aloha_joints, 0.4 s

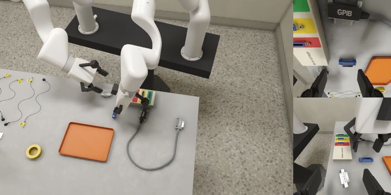R joints -39 38 67 120 33 36 -106, 511 -4 101, -13 80 -59, 99 16 0, 88. L joints 73 36 -65 109 60 63 79, 578 108 79, 5 -34 -94, 99 15 0, 68. Camera 1044 397 987, -50 -17 -85, -32 95 0
[1.267, 0.629, -1.142, 1.896, 1.053, 1.094, 1.386, 0.77, -0.673, 0.662, 1.162, 2.088, 0.569, 0.633, -1.846, 0.99]

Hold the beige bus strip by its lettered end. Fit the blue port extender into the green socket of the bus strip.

[1.202, 0.670, -1.101, 1.824, 1.069, 1.115, 1.393, 0.77, -0.673, 0.663, 1.161, 2.088, 0.568, 0.634, -1.846, 0.99]
